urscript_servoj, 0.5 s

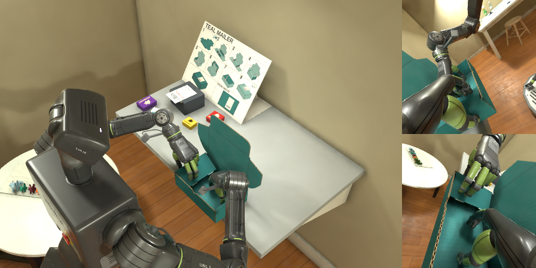R joints 38 23 -47 96 57 -71 -22, 462 -22 817, 0 0 -100, 35 94 0, 65, tips 15 6 124, 24 87 125, 7 85 125, -10 40 65, -21 40 59. L joints 34 39 -38 100 90 -73 -54, 419 106 857, -1 -21 -98, -1 98 -21, 48, tips 15 -15 124, 24 -77 125, 6 -80 125, -10 -40 66, -21 -39 60. Torso joints 414. Base. Camera -168 -710 2047, 45 55 -70, 77 -64 -1
servoj([0.6693, 0.3956, -0.8216, 1.6683, 0.9953, -1.2387, -0.3901]) # right
rq_move(83) # right
set_thumb([0.015, 0.006, 0.124]) # right
set_index([0.024, 0.087, 0.125]) # right
set_middle([0.007, 0.085, 0.125]) # right
set_ring([-0.010, 0.040, 0.065]) # right
set_little([-0.021, 0.040, 0.059]) # right
servoj([0.5900, 0.6761, -0.6577, 1.7483, 1.5717, -1.2822, -0.9412]) # left
rq_move(126) # left
set_thumb([0.015, -0.015, 0.124]) # left
set_index([0.024, -0.077, 0.125]) # left
set_middle([0.006, -0.080, 0.125]) # left
set_ring([-0.010, -0.040, 0.066]) # left
set_little([-0.021, -0.039, 0.060]) # left
set_torso([0.414])
set_base([0.000, 0.000, 0.0000])

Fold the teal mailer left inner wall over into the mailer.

servoj([0.6475, 0.4019, -0.8214, 1.6559, 0.9990, -1.2146, -0.4105]) # right
set_thumb([0.016, 0.007, 0.125]) # right
set_middle([0.006, 0.087, 0.125]) # right
set_little([-0.021, 0.039, 0.058]) # right
servoj([0.7459, 0.6069, -0.8619, 1.7667, 1.2748, -1.4424, -0.7057]) # left
rq_move(167) # left
set_thumb([0.015, -0.024, 0.123]) # left
set_index([0.023, -0.070, 0.125]) # left
set_middle([0.006, -0.073, 0.125]) # left
set_ring([-0.010, -0.041, 0.063]) # left
set_little([-0.021, -0.039, 0.058]) # left
set_base([0.000, 0.000, 0.0003])
